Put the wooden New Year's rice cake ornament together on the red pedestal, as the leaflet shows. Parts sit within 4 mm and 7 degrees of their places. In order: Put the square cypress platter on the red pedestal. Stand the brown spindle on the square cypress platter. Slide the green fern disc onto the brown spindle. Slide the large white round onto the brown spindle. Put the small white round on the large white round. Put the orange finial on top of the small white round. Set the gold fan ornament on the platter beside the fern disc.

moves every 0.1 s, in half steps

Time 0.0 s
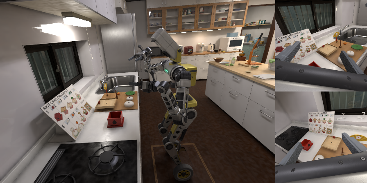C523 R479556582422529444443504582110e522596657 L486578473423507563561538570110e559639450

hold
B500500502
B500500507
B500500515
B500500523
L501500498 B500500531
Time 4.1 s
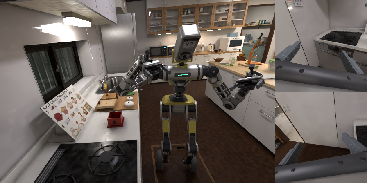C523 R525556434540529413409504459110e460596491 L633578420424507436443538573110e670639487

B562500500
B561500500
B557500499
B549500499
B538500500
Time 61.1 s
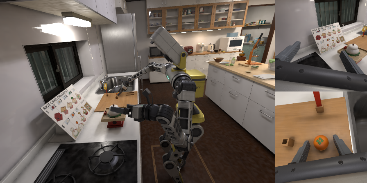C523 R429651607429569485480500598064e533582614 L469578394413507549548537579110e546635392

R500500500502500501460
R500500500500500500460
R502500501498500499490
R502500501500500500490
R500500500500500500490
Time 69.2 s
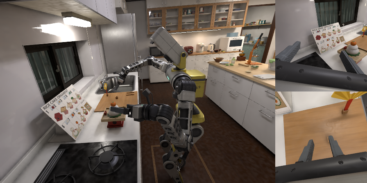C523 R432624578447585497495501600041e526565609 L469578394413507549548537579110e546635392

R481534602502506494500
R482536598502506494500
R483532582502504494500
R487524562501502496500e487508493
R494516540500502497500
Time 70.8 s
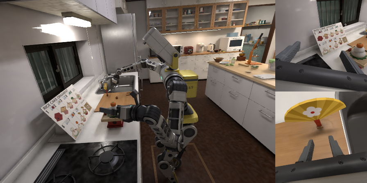C523 R415635604452588500500500600041e511570609 L457578394413507549548537579110e533635393

hold
hold
hold
hold
hold
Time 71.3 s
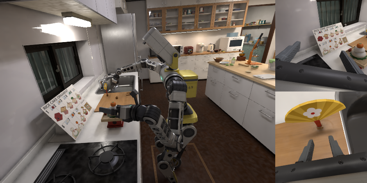C523 R414634604452588500500500600041e511570609 L457578394413507549548537579110e534635392

R483512500
R463524500
R450530498
R450526498
R458518500
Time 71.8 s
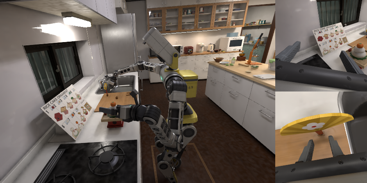C523 R405639604452588500500500600041e502575602 L457578394413507549548537579110e534635392

R470508501
R480502500
R488502499
hold
hold
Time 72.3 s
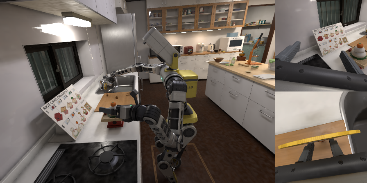C523 R400641604452588500500500600041e497577597 L457578394413507549548537579110e534635393

R500498500499500502460
hold
hold
hold
hold
hold
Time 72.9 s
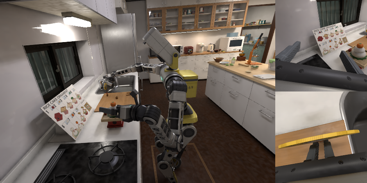C523 R400641604452588500500500600015e497577597 L457578394413507549548537579110e534635393

R499476502
R500450497
R502434480
R507434456
R513440431
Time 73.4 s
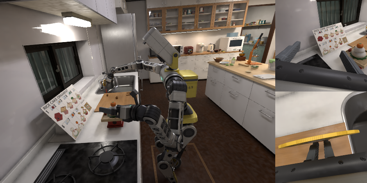C523 R401627598451587500500500600015e499571599 L457578394413507549548537579110e534635393

R517448411
R518454400e505458496
R520458396e498458489
R520464394e494464484
R520470394e491466479
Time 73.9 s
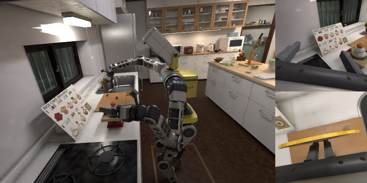C523 R407616571451587500500500600015e500560598 L457578394413507549548537579110e534635393

R521474392
R519478391499500502500
R521486389
R521490389
R521494389500498500500
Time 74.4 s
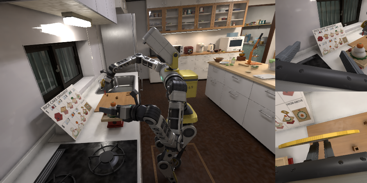C523 R413611542451587500500500600015e495553589 L457578394413507549548537579110e534635393

R521498389e472478440
R519502388
R519504388
R521504389499500502500
R521504389
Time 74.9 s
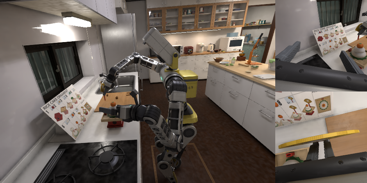C523 R419612512450587500500500600015e488549571 L457578394413507549548537579110e534635392

R521504389
R521506389
R521506392
R520504396e491500410
R515502414500500503500
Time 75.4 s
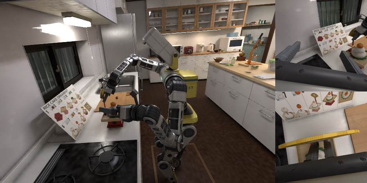C523 R424613483450587500500500600015e484549548 L457578394413507549548537579110e534635392

R511502437
R508502459
R505500476
R503500490
hold
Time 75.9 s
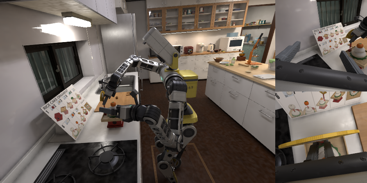C523 R426613475449586500500500600015e484550539 L457578394413507549548537579110e534635392

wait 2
R499504502
R500510500
R500512500
R500512500
R500512500
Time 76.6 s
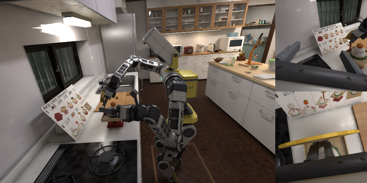C523 R426616475449586500500500600015e483551539 L457578394413507549548537579110e534635392

R500512500
R500512500
R500510500498500499500
R500510500
R500510500
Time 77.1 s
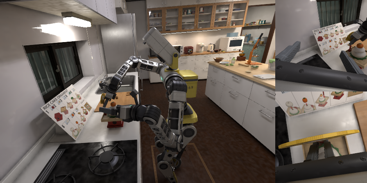C523 R426619475450586499500501600015e483553539 L457578394413507549548537579110e534635392

R500512500
R500512500
R500512500501500498500
R500512500
R497512500500500497500
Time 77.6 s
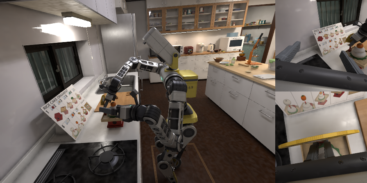C523 R426621475450587500500500600015e482554539 L457578394413507549548537579110e534635392

R497508500500500497500
hold
hold
R500500500500500500517
hold
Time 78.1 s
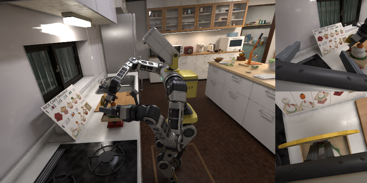C523 R426623475452587500500500600020e482555539 L457578394413507549548537579110e534635392

hold
hold
R503496500
R513476499
R524454500500500500503
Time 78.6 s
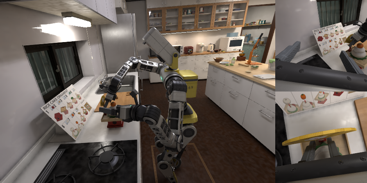C523 R427619475452587500500500600034e482554539 L457578394413507549548537579110e534635392

R539438501500500503500
R552434500501500506511
R564436500500500510500
R573442498499500514515
R580448498502500518500
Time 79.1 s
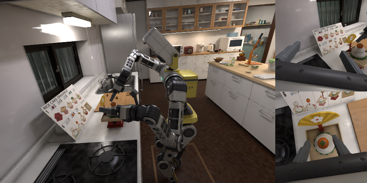C523 R444603475443582499499501600061e488540544 L457578394413507549548537579110e534635393

R582452500502500521512e540440499
R579456500500500520500e541444495
R570460499502502518506
R553470499501502513500
R537482500501500508500
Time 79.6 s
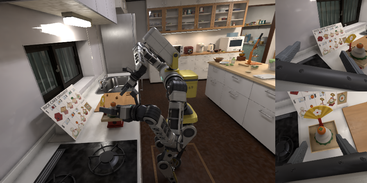C523 R461593476431573500500500600079e498527543 L457578394413507549548537579110e534635392

R522490501501500506500
R513494499
hold
hold
R500500500
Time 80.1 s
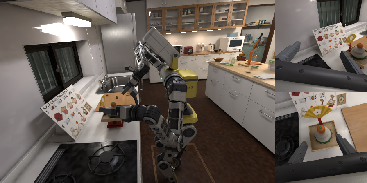C523 R464592476429571500500500600079e499525542 L457578394413507549548537579110e534635392

hold
hold
hold
hold
hold
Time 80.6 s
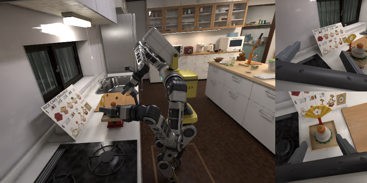C523 R464592476429571500500500600079e499525542 L457578394413507549548537579110e534635392

done
